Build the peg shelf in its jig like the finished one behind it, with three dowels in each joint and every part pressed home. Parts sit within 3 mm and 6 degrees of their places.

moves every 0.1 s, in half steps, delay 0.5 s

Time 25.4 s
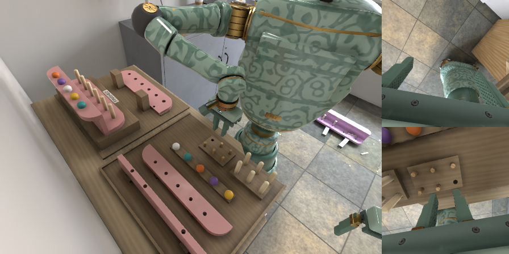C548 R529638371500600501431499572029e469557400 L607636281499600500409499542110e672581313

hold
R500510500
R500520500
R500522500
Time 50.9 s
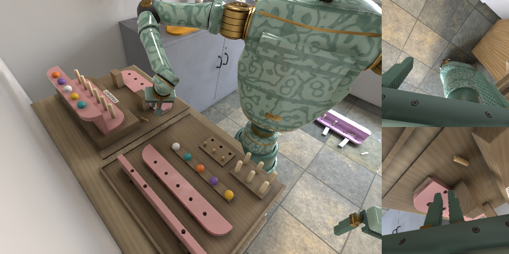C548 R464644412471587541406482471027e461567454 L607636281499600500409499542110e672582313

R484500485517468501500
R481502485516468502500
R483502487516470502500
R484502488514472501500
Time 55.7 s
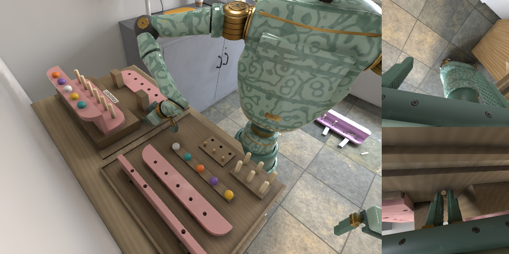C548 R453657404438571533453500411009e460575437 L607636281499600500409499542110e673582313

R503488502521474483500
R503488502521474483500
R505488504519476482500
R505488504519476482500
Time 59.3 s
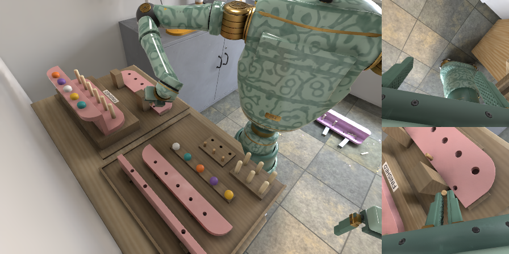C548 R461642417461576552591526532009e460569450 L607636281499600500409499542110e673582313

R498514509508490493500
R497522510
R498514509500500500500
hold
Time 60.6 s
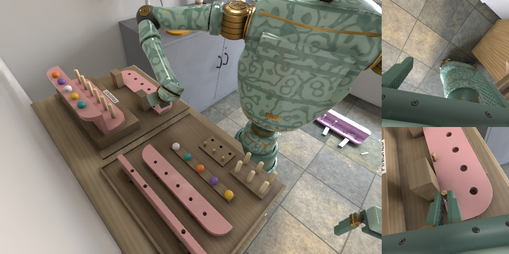C548 R461646422459571557581499559009e460571449 L607636281499600500409499542110e672582313

R502508501
R502508501
R502508501
R500500500
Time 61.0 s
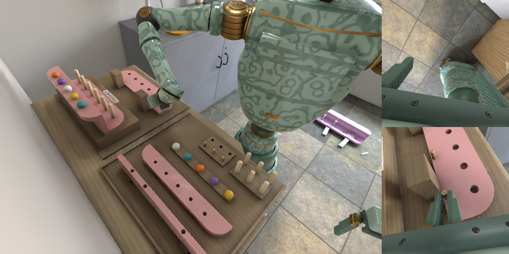C548 R461648422459571557581499559009e460571448 L607636281499600500409499542110e672582313

R500498500
hold
hold
hold
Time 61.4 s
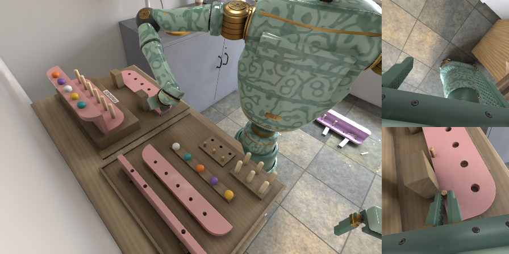C548 R461650422458571557581499559009e460572447 L607636281499600500409499542110e672581313

hold
R500500503
hold
R500502503
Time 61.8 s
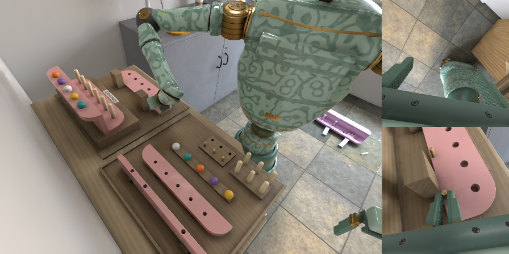C548 R461650422459571557581499559009e460572447 L607636281499600500409499542110e672582313

R500504503
R500506503
R500508500
R500508500
R500508500
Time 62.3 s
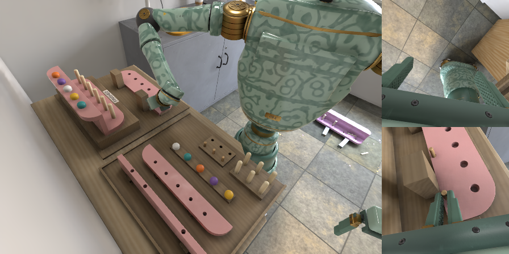C548 R461650422459571557581499559009e460572448 L607636281499600500409499542110e672582313

R502506501
hold
hold
R499510502
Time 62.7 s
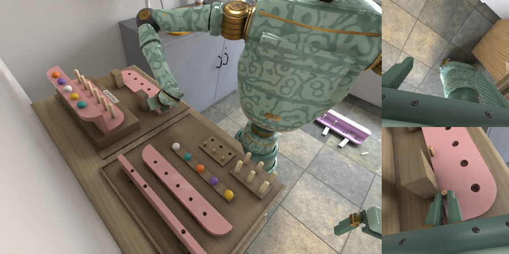C548 R461651422459571557581499559009e460573447 L607636281499600500409499542110e672582313

R499516502
hold
R499514504
R499514504
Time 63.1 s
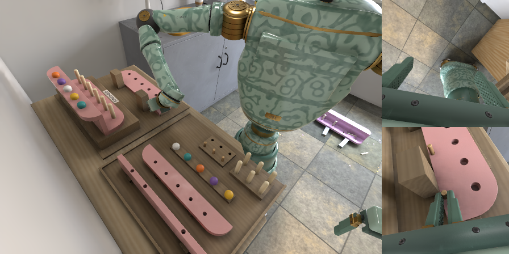C548 R461652422459571557581499559009e460573446 L607636281499600500409499542110e672582313

hold
R500512503
R500506503
R502500501498500496513
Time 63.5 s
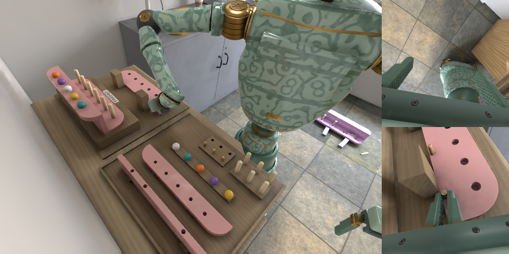C548 R461653422458570558580500559009e460574445 L608636281499600500409499542110e672582313

R502498501
hold
hold
R501496498
R504482495
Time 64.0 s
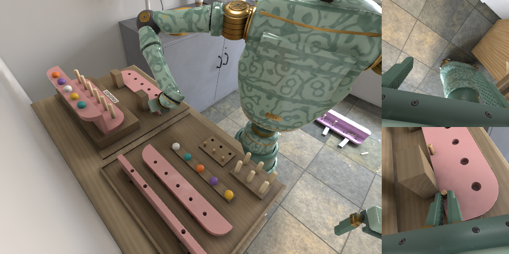C548 R461653422458570558580499559009e460574446 L607636281499600500409499542110e672582313

R507466491497502500500
R511458489493510502500
R510458490489518507500
R509458489486524512500
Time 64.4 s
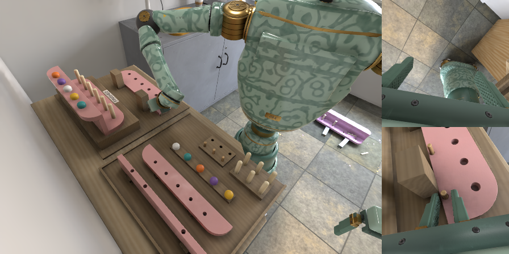C548 R461652422459571557580499559022e460573446 L607636281499600500409499542110e672582313

R508460486483528512524
R509464479481530511500
R508470471483532512500
R507478458483532512500
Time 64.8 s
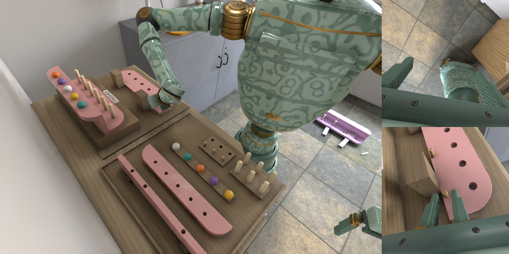C548 R463646420460572557582501557022e460571448 L607636281499600500409499542110e672581313

R508484448483530512500
R507488445483530512500
R507492445481530511500
R507494445481530511500
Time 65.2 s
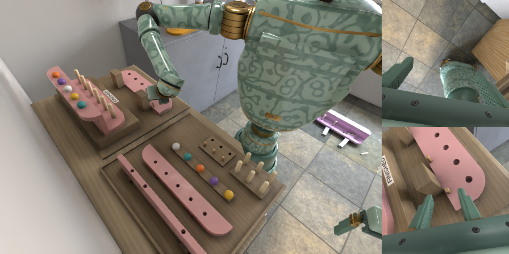C548 R465638417465576555591514538046e460568450 L607636281499600500409499542110e672582313

R507494445481530511500
R507492445481530511500
R506492444480530513500
R504494445480530513500
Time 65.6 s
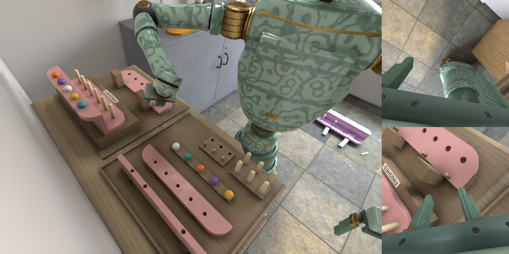C548 R466634406471580553596526513046e459566442 L607636281499600500409499542110e672582313

R506494446483530512500
R507492445483530512500e505486461
R506494444481530511500e505486464
R506494444480530513500
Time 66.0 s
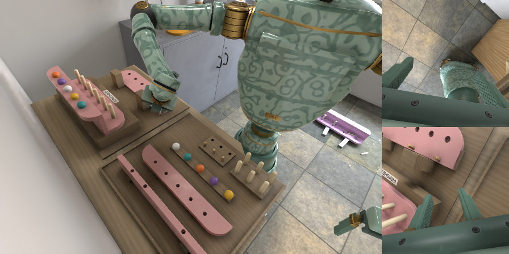C548 R468632394476585547593534486046e459564434 L607636281499600500409499542110e672582313

R504494445480530513500
R504494445481530511500
R504494445481530511500
R506496449484532508500
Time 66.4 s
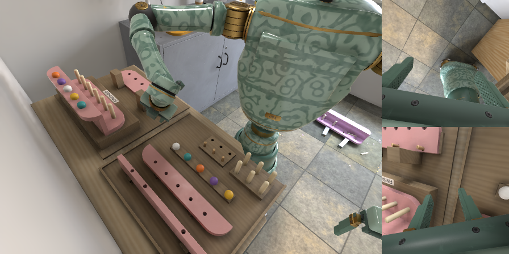C548 R469631383478588542585539464046e460562425 L607636281499600500409499542110e672581313

R507496455488534503500
R506496456489534501500
R506496456489534501500
R506498459490536503500
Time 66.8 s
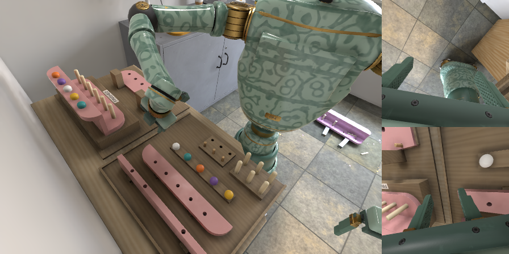C548 R470630369478592534567539437046e461560418 L607636281499600500409499542110e673582313

R506498459490536503500
R506498456489534501500
R506498456489534501500
R506498459489536501500
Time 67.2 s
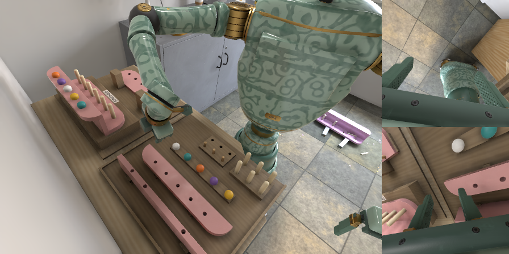C548 R471629358483594529547534419046e464559410 L607636281499600500409499542110e673582313

R507498458489536501500
R506498456489536501500
R504498455489536501500
R506498456489536501500
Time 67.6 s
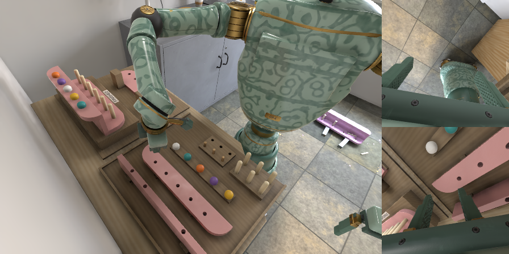C548 R473629348489596526523528407046e466559404 L607636281499600500409499542110e673582313

R506498456489534501500
R505496454489534501500
R505498451489536501500
R506500446489536501500
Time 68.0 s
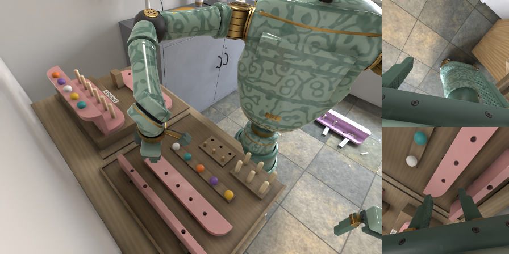C548 R474629339495598521496520402046e469559398 L607636281499600500409499542110e672582313

R506500446489536501500
R505502451489536501500e525500471
R505504458490534503500e524500473
R502506468490530503500e515502484
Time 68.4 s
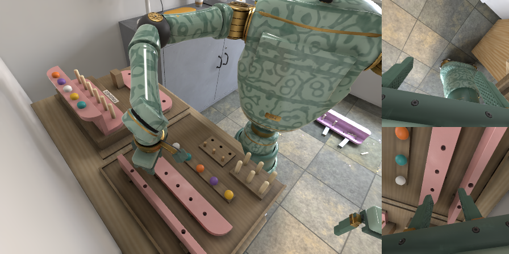C548 R475628329498599514469513406046e473559392 L607636281499600500409499542110e673582313

R502510478492528501500
R501512486494518501500
R500514490496510502500
R501510496
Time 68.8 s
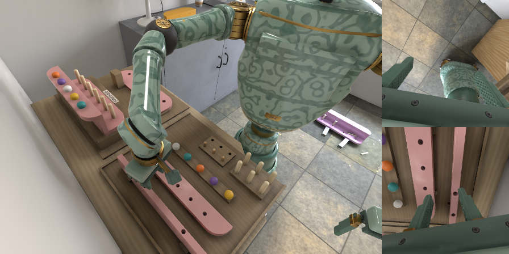C548 R476629317500600506444505417046e478560385 L607636281499600500409499542110e672582313

hold
hold
hold
hold
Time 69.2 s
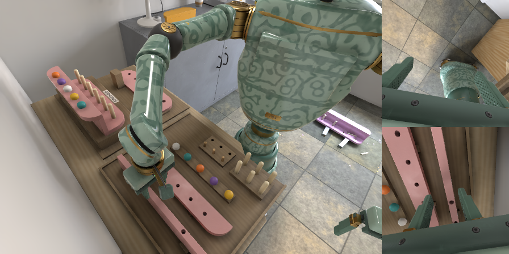C548 R477631311500600501429501430046e481561382 L607636281499600500409499542110e672581313

hold
R500498503
hold
hold
R500498500
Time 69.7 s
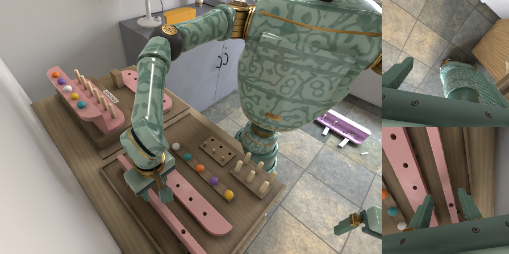C548 R477632311500600500427500431046e481562382 L607636281499600500409499542110e672581313

hold
R502502501
R500514500501500498500
R497526498
R498536496
R498542496
R498542499498502499500
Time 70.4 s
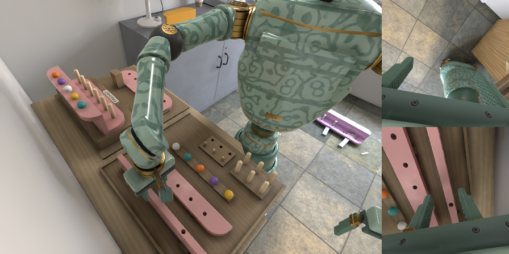C548 R477632311500600500427500431046e481562382 L607636281499600500409499542110e672581313

R500540500
R500534500500500500500
R502526501
R502516501
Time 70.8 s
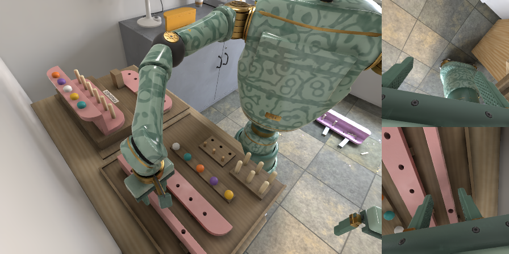C548 R476639310500600501428501431046e483566380 L607636281499600500409499542110e672581313

hold
R499500502
R499500502500500500460
R502500501500500500460
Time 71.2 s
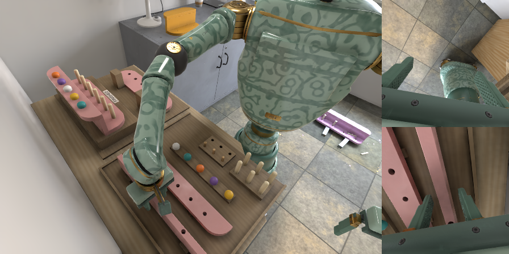C548 R476647310501600501427501431046e485571379 L607636281499600500409499542110e672581313

R502498501500500500460
hold
hold
hold
